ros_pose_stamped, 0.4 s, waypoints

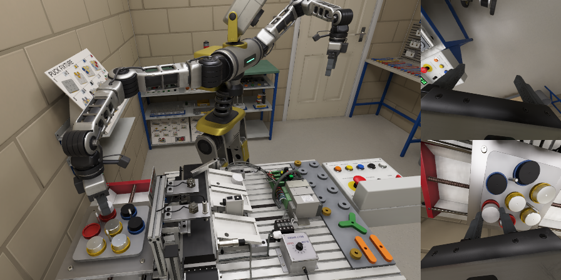R -4 -715 981, 1 0 -100, 88 -48 0, 36. L 396 244 1162, 0 0 -100, 0 100 0, 110. Base. Camera 520 -954 1485, -47 71 -53, 85 53 -4
right_pose: {position: {x: -0.0038, y: -0.7148, z: 0.9812}, orientation: {x: 0.859, y: 0.512, z: 0.003, w: 0.001}}
right_gripper: {position: 0.0363}
left_pose: {position: {x: 0.3964, y: 0.2439, z: 1.1618}, orientation: {x: 0.000, y: 1.000, z: 0.000, w: 0.000}}
left_gripper: {position: 0.1100}
base: {forward: 0.0000, left: 0.0000, turn_left: 0.000}

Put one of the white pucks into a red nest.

right_pose: {position: {x: -0.0047, y: -0.7161, z: 0.9678}, orientation: {x: 0.859, y: 0.511, z: 0.003, w: 0.001}}
right_gripper: {position: 0.0276}
